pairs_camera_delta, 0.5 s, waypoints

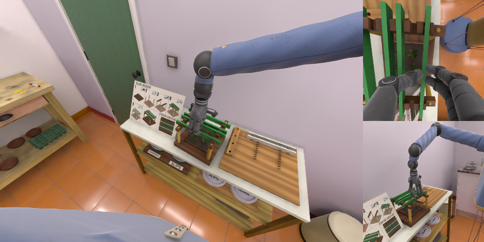R 86 45 732, -2 73 69, -57 56 -60, 3, tips 0 -13 176, 15 13 177, -15 13 177. Base. Camera 746, 0 -71 -71

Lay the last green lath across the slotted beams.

position x=+0 y=+2 z=+1 rotation rx=+0.0 ry=-0.5 rz=-0.7 grip=+7 thumb thumb_x=+0 thumb_y=-4 thumb_z=+1 index index_x=+0 index_y=+4 index_z=+0 middle middle_x=+0 middle_y=+4 middle_z=+0 | base forward=+0 left=+0 turn_left=+0.0
